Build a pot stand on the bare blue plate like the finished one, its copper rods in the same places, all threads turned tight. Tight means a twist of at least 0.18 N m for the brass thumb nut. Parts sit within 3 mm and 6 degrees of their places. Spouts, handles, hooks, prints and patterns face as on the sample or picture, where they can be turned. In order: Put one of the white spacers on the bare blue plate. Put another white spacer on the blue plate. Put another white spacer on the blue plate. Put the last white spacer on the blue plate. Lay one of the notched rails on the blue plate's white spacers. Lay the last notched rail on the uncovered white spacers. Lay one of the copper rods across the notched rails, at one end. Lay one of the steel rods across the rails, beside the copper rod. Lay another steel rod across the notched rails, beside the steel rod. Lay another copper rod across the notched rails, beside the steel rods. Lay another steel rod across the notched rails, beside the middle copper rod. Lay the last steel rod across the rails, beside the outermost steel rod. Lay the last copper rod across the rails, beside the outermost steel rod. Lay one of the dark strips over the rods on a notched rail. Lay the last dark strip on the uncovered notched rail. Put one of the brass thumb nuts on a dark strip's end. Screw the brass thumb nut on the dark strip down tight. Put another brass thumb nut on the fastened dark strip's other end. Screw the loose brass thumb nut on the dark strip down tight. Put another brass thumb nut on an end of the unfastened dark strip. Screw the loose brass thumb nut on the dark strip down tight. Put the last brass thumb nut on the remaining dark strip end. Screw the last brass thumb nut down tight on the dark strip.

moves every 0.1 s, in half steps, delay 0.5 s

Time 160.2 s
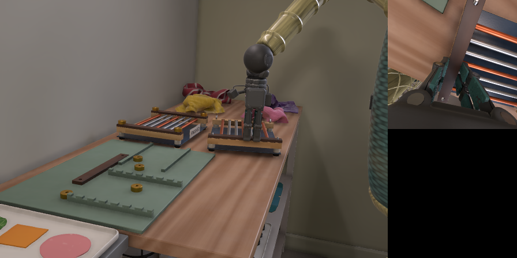C514 R543576541500600500510500600026e621442591

hold
R501488498
R501468498
R486456491500494500500e509484493
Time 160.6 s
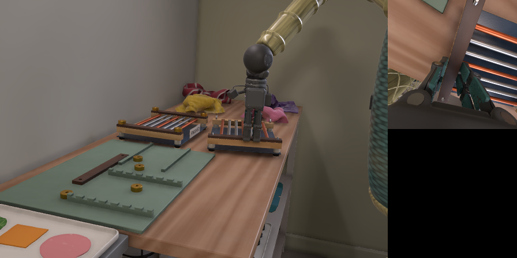C514 R542576541500600500509500600036e621442591

R461456479500484500500e479484488
R433468468501476498500e441484480
R411482458501468498500e411492475
R399492450500462500500e397500472
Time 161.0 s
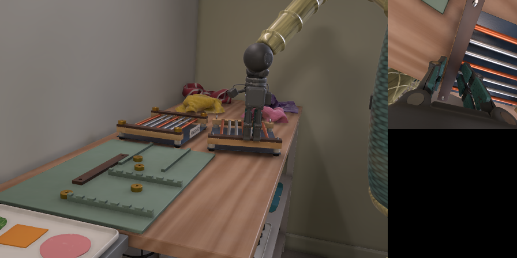C514 R543573541500600500509500600036e623440590

R396498448499460502500e394506469
R396500448499460502500e399514469
R396500448499462502500e403520468
R395500450499460502500e406524465
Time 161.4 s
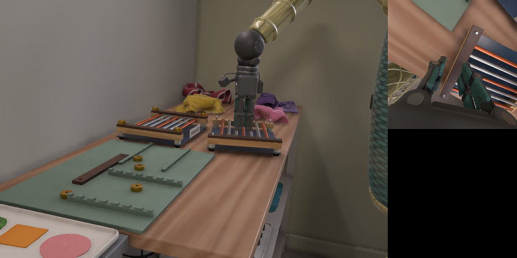C514 R529566535501600500492500600036e611437586

R395500450499460502500e410526462
R396500448499460502500e412530461
R394500447499460502500e415534460
R393500449499460502500e417536458
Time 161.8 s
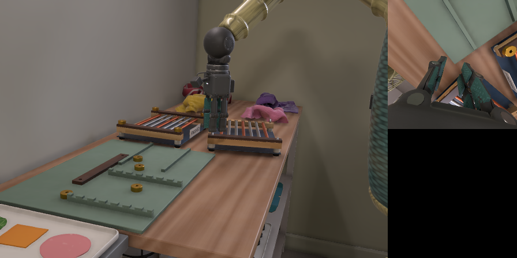C514 R507566523501600500463500593036e588440579

R395500450501460503500e421538455
R395500450501460503500e424540452
R395502450499462502500e425542449
R397506451499462502500e429544446
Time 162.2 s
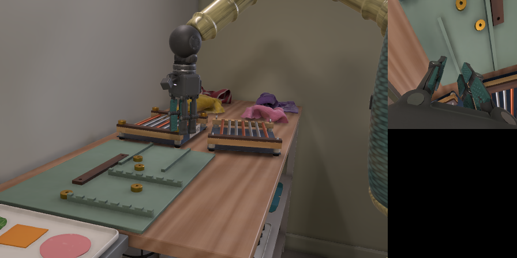C514 R484566511501600500436501577036e568446570

R400514454501462503500e431550444
R418526461501470503500
R445536475499480502500
R470538489499488502500
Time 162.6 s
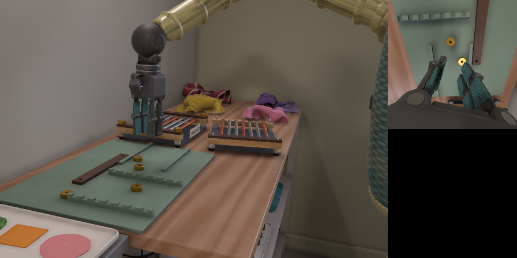C514 R461566500501600500416501555036e551455559

R488528498
R497516501501500503500
hold
R502502501
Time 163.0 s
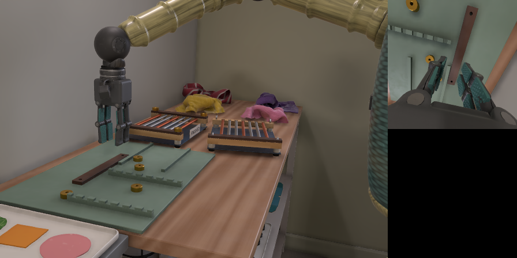C514 R443571491501600500406501534036e538466548

hold
hold
hold
R498510499
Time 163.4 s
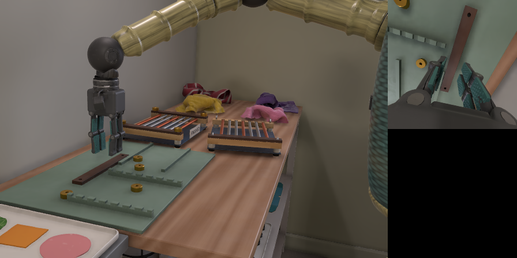C514 R442575490500600500405500532036e536468546

R497524501e497518503
R497536501e493526502
R500538500e495524502
R501532498e494516498
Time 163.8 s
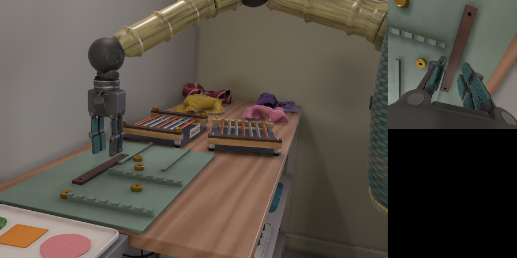C514 R442576490500600500405500532036e536468546

R500520500e496510499
R500510500
hold
hold
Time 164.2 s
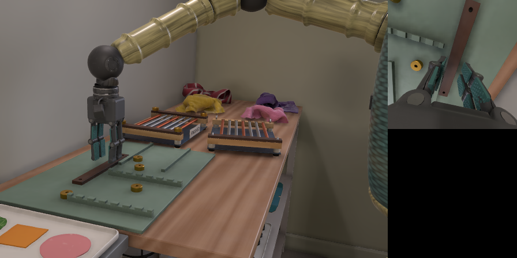C514 R442583491500600500405500532036e535473547

R501500498
hold
hold
R500500500500498500479
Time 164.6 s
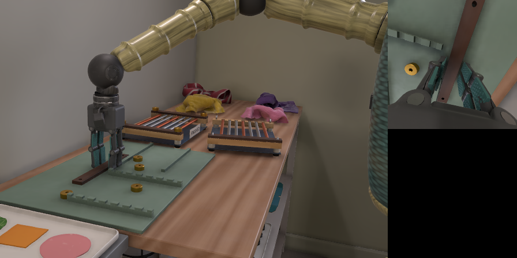C514 R442585491500600500405500532036e534474546

hold
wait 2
R500496500
R500478500
R503456499
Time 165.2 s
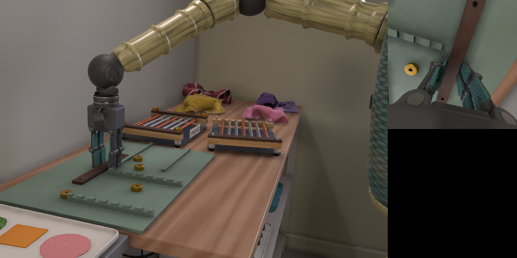C514 R441585491500600500405500531026e534474546

R506434502500502500500e516464508
R512424509500504500500e524458515
R530432533500512500500e541452532
R556450557500520500500e558452551
R575470575498526499500e570458565
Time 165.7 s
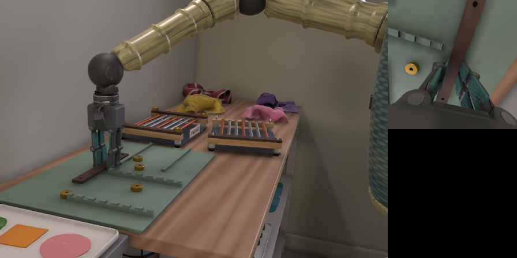C514 R441583491500600500405500532026e535471546

R582488582499528497500e575466567
R586498585499530497500e578472565
R587500588501532498500e582476565
R589500589501532498500e586478562
